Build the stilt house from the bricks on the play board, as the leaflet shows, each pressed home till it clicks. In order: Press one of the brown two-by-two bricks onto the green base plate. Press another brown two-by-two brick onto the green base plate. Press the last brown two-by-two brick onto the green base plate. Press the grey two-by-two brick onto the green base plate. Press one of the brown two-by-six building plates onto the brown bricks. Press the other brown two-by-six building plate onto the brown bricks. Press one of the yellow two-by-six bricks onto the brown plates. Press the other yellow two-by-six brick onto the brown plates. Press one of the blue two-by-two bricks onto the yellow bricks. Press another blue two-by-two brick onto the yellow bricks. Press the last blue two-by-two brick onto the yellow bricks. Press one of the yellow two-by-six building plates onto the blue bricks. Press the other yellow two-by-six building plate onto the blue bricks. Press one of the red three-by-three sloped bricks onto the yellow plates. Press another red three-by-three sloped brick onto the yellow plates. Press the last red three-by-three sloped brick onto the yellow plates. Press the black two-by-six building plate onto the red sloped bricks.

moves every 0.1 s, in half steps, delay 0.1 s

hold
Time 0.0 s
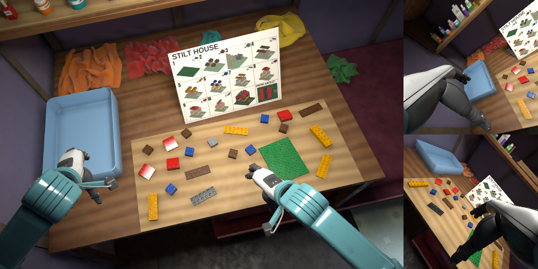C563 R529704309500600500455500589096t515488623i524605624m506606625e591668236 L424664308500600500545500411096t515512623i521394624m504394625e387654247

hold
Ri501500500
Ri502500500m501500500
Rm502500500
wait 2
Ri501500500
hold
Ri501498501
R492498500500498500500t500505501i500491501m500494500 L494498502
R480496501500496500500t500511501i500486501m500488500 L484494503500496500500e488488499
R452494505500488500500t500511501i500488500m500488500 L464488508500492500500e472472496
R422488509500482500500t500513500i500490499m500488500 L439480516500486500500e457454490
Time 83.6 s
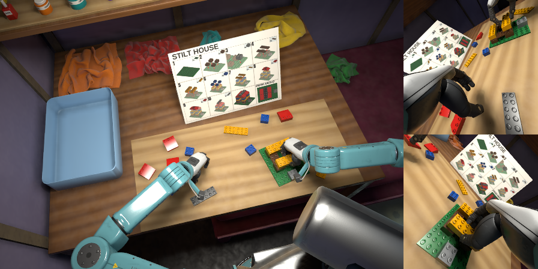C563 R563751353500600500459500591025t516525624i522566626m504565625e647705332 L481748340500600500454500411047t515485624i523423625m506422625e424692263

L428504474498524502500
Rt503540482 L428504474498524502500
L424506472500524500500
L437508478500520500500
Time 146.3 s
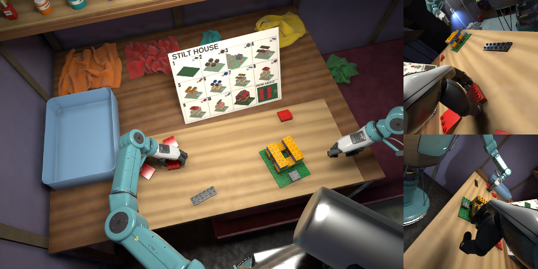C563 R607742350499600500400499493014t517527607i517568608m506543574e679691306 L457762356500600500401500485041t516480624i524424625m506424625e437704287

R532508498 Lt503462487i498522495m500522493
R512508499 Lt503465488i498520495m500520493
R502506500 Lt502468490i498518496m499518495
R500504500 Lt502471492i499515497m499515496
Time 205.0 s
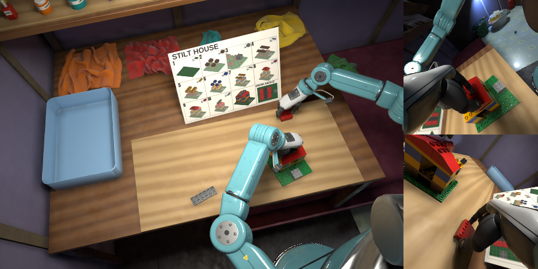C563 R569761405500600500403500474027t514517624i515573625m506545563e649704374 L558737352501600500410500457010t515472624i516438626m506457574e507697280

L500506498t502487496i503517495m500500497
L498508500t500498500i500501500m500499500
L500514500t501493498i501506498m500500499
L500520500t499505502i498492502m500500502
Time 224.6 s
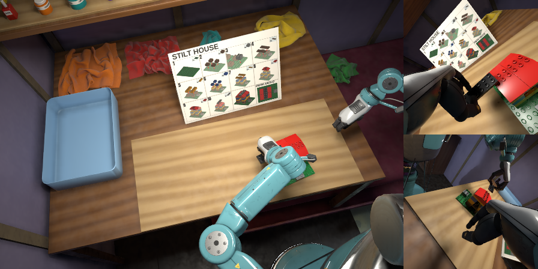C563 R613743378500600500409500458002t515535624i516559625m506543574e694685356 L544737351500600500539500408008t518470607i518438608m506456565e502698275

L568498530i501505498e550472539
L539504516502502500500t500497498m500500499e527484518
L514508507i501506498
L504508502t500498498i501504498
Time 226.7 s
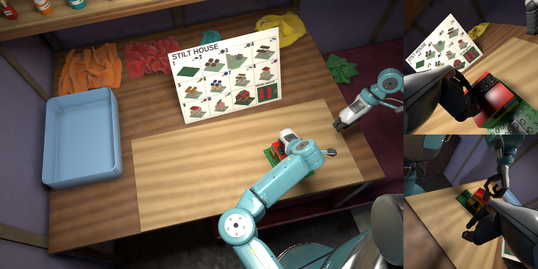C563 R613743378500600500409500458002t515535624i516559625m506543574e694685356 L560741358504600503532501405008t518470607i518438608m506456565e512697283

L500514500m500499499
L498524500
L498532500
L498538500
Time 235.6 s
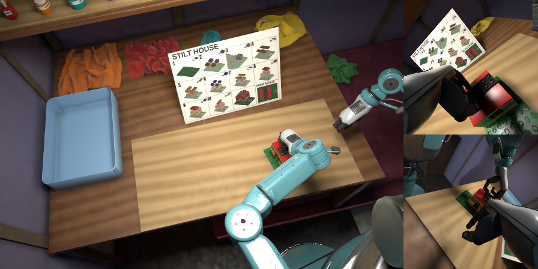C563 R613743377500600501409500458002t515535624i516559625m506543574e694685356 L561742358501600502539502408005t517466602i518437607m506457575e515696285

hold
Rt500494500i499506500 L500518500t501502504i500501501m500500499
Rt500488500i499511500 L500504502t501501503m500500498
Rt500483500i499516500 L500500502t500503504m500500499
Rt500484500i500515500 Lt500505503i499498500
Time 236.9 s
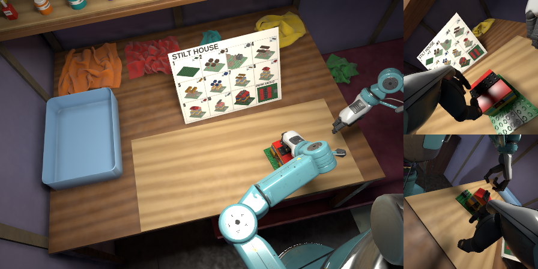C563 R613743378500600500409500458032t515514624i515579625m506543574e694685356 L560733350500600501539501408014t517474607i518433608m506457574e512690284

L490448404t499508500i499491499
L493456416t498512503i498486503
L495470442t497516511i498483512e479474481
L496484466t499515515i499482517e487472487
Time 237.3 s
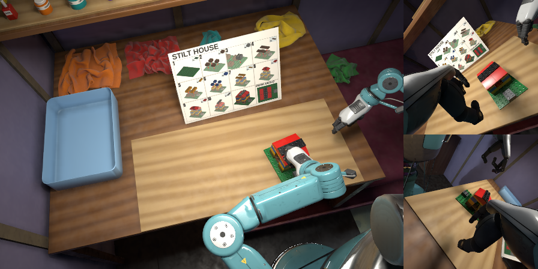C563 R613743378500600500409500458032t515514624i515579625m506543574e694685356 L559722331500600501539501408028t516483608i516423610m506457574e502682277

L499494486t501519514i500486513
Lt502518508i501485505
L500500500t501515502i500488500
Lt499508499i500491498
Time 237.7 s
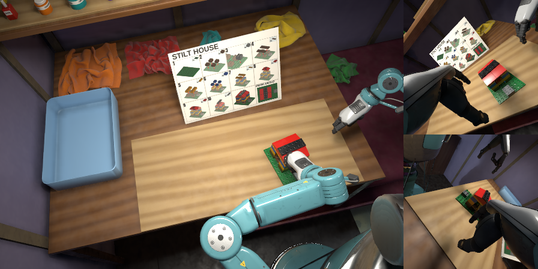C563 R613743378500600500409500458032t515514624i515579625m506543574e694685356 L558721328500600500539500408061t516505625i515401625m506457574e501679275

Lt499505499i500496499
Lt499503499
hold
hold
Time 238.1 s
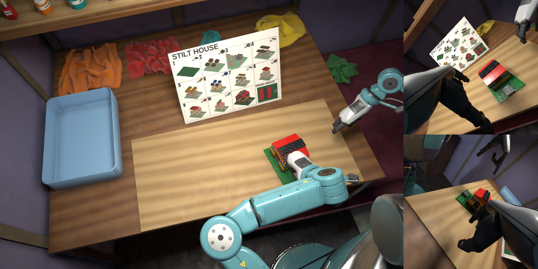C563 R613743378500600500409500458032t515514624i515579625m506543574e694685356 L558721328500600500539500408071t515512623i515395624m506457574e501679275

hold
hold
hold
hold
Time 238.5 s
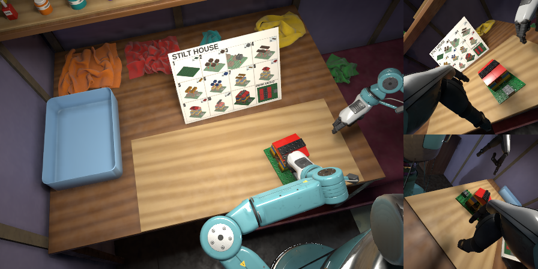C563 R613743378500600500409500458032t515514624i515579625m506543574e694685356 L558721328500600500539500408071t515512623i515395624m506457574e501679275

hold
hold
hold
hold
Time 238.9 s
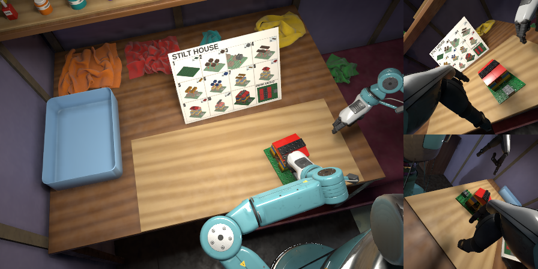C563 R613743378500600500409500458032t515514624i515579625m506543574e694685356 L558721328500600500539500408071t515512623i515395624m506457574e501679275

done
